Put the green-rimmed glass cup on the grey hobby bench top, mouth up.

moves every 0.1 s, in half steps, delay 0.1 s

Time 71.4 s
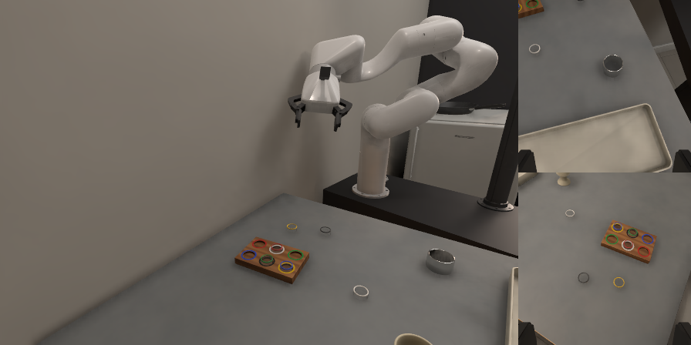C520 R538539429480566427402488517089e657501469 L606545317466574558583496555089e702471352

hold
R493506486501504498500
R481514463501508498500
R469522441502514496500
R460528426502518494460e474474484
R456534416502520494460e465470474
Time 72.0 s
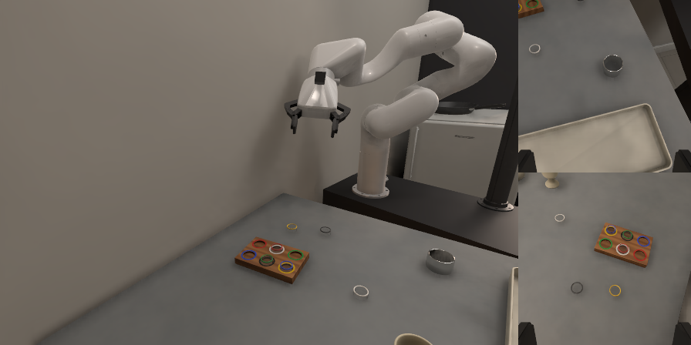C520 R532543418476568430404491525089e653497468 L606545317466574558583496555089e702471352

R455536413502522494460e458468471
R455538413502522496460e453466467
R455540413502522496500e445468461
R454544415502524494500e438470456
R454546415502524494500e434474452
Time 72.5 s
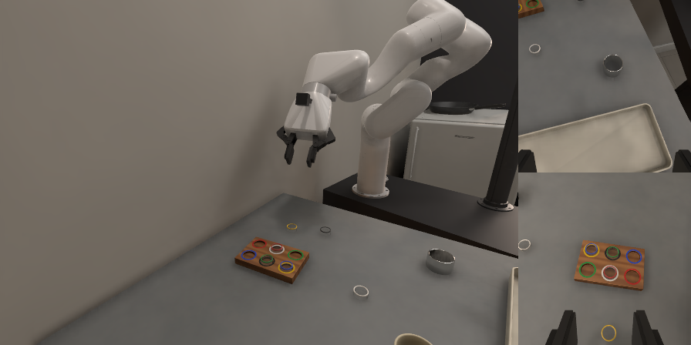C520 R520553396467571438410496542040e638488458 L606545317465574558583496555089e703471352

R453550417502522496500e430484446
R454552419502522496500e434496436
R456554424502522496500e443514430
R461556433502522496500e459530423
R466554448502520496500
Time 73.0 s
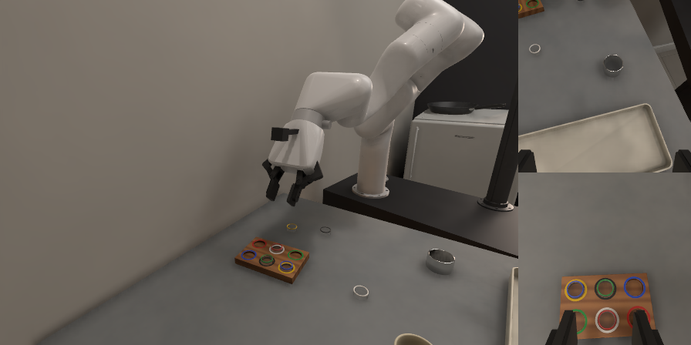C520 R508567375460574446419499559040e622488441 L606545317465574558583496555089e703471352

R474546465501514498500
R484532482500508500500
R493516495500504500500
hold
R498500499
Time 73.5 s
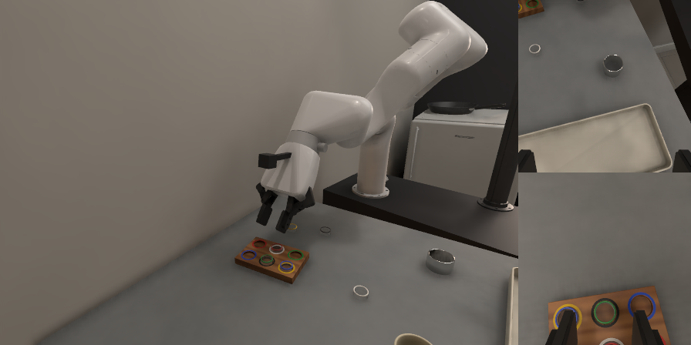C520 R505574370458575449423500564040e620493433 L606545317466574558583496555089e702471352

hold
R498502499
R493516495
R490532489
R487544484
R487544484
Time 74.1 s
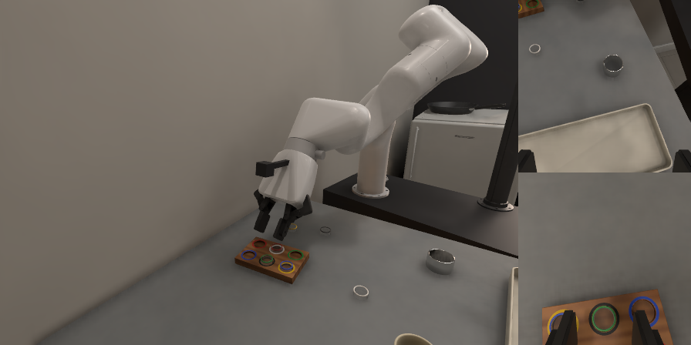C520 R503579368457575449423500564040e618497429 L606545317466574558583496555089e702471352

R489544486
R491536490
R493526495
R497518497
R499510497
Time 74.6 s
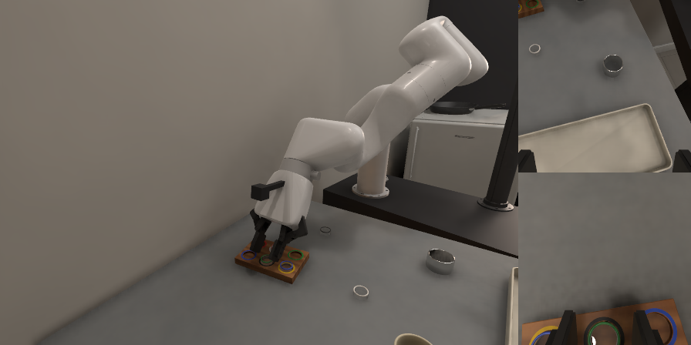C520 R501588366458575449423500564040e615503423 L606545317466574558583496555089e702471352

hold
R500500500
R500500500500500500479
hold
hold
hold
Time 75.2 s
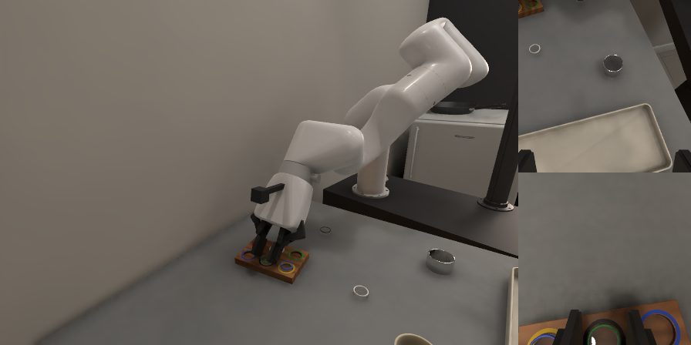C520 R501588366457575449423500564024e615504423 L606545317466574558583496555089e702471352

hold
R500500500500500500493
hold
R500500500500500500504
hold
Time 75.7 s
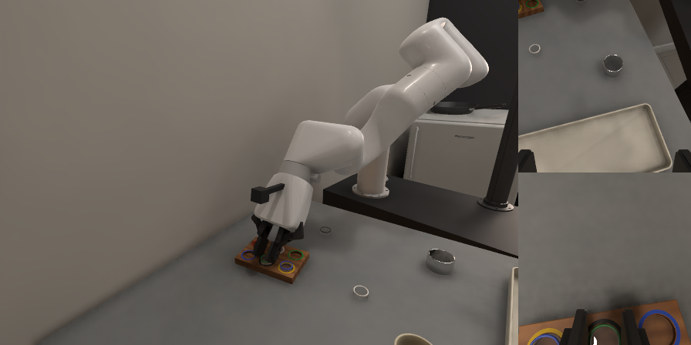C520 R501588366457575449423500564024e615504423 L606545317466574558583496555089e702471352

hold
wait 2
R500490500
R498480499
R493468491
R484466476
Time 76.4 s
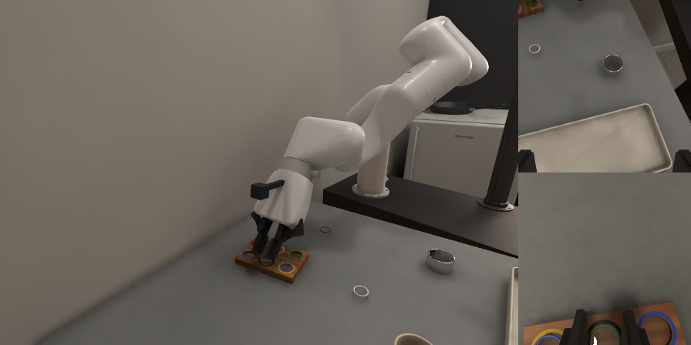C520 R500585365457575449423500564024e615502424 L606545317466574558583496555089e702471352

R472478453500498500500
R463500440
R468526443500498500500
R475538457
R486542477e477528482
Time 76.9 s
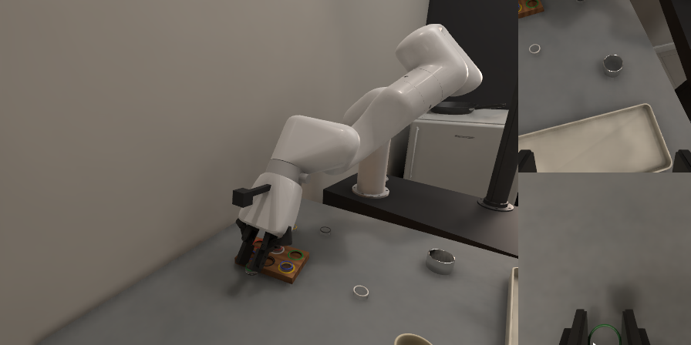C520 R492586352458575449423500563024e609510417 L606545317466574558583496555089e703471352

R493532491
R498518499
R500512500
R500504500
hold
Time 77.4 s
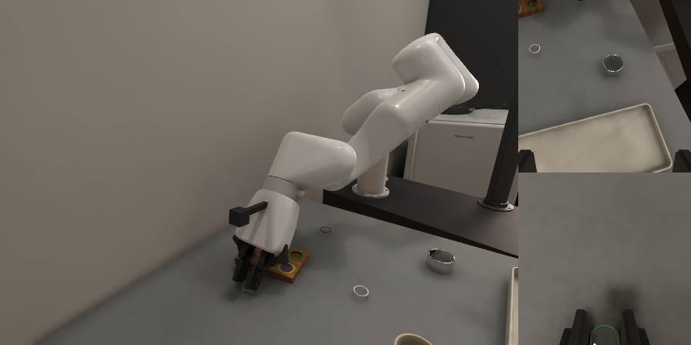C520 R492591351458575449423500563024e607512416 L606545317466574558583496555089e702471352

hold
R502502501500500500522
hold
hold
R500502500
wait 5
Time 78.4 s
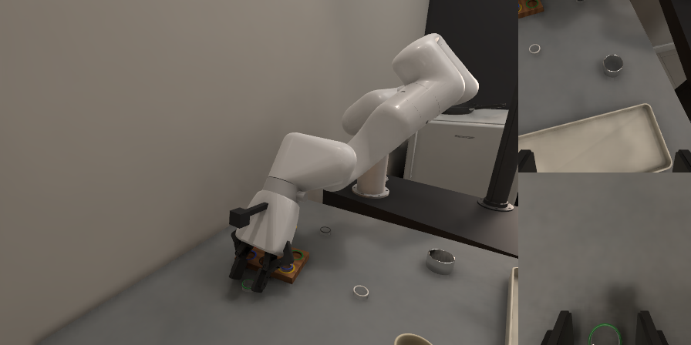C520 R492591351458575449423500563046e607513416 L606545317466574558583496555089e702471352

hold
R502488501
R503468503
R507444509
R515428520
R525422528
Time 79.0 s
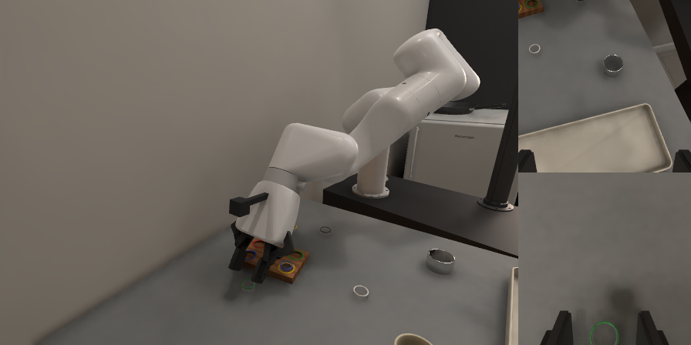C520 R493583353458575449423500563046e610507420 L606545317466574558583496555089e702471352

R530420537
R529432539
R525446533
R516468522
R506486511
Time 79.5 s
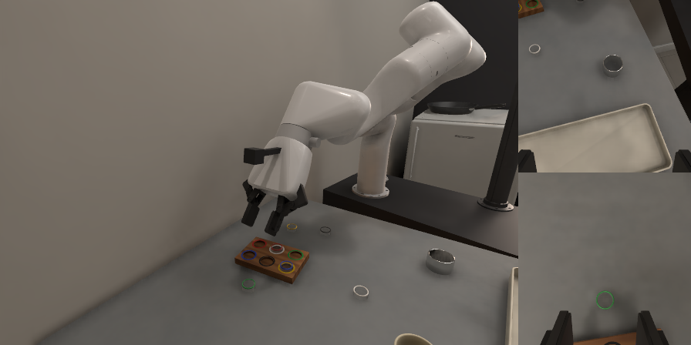C520 R500566361458575448423500563046e617496430 L606545317466574558583496555089e702471352

R502498501
hold
hold
hold
R500500500
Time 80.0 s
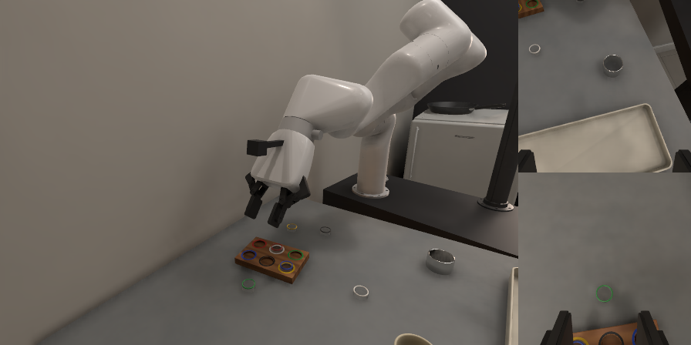C520 R500565362458575449423500563046e618495431 L606545317466574558583496555089e702471352

hold
hold
hold
hold
hold
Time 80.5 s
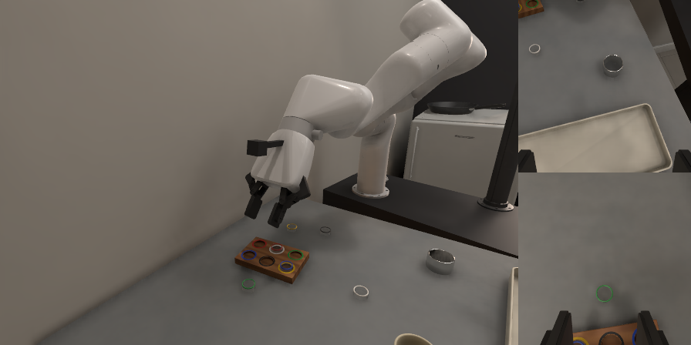C520 R500565362458575449423500563046e618495431 L606545317466574558583496555089e702471352

done
